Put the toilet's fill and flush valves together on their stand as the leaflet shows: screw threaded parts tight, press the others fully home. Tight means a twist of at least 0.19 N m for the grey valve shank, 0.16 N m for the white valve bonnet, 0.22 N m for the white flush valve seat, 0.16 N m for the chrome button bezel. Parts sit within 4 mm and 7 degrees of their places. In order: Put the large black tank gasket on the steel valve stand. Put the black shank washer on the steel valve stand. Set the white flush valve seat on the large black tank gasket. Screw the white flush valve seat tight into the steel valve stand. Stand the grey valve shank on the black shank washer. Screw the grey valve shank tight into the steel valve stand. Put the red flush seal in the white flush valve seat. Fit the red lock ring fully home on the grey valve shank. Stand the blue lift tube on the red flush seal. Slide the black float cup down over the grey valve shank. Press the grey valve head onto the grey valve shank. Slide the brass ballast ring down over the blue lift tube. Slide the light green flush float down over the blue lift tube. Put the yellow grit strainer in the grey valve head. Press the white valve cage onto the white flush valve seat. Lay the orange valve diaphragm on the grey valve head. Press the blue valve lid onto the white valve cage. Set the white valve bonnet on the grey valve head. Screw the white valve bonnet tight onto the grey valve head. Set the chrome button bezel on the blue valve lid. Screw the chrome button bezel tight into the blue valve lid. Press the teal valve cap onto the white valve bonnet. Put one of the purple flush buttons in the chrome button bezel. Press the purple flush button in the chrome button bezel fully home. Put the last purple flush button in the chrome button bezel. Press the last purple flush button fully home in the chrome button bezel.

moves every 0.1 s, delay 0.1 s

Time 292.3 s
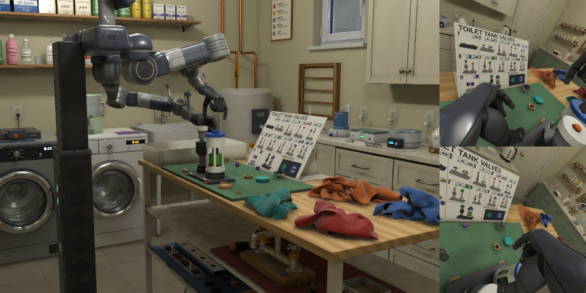C508 R499544767500600499596500471046t515505624i515589625m506544574r490540566l478539559e496475705 L492564799517560422402499479024t515481624i515426626m507457574r490460566l478461560e378525834

R547516487501496500500e511507477 L535517521532497507500t501491498i501509498r500500499l501500499
R546517488500495500500e510511479 L535519520532497508500t499502500i499497500r500500501l500500501
R546520489500495499500e508512483 L535522519532497508500
R546522489501495499500e507513485 L535525518531497507500r500500501
R545523489501495500500 L532529516528497507500e561482468
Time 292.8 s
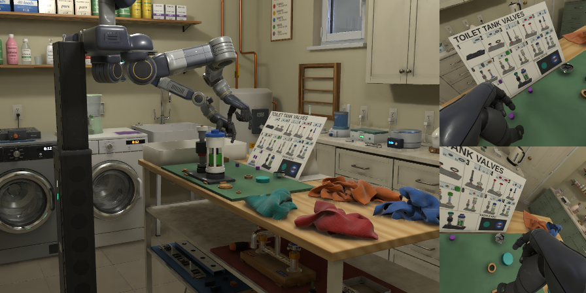C508 R525555762500600499598500480046t515505624i515589625m506544574r490540566l478539559e502479693 L511577812507595469403499474020t515477624i515429625m506457574r490460566l478461560e409496836

R544524489500495499500 L528533513524497506500e547514472
R542526490500495499500e503512496 L516535508516498504500e527531481
R540527491501495499500e504522495 L504531504509499502500e513531489
R539529491501496499500e504530497 L498519503504499501500
R537534491500496500500e501530501 L497507500
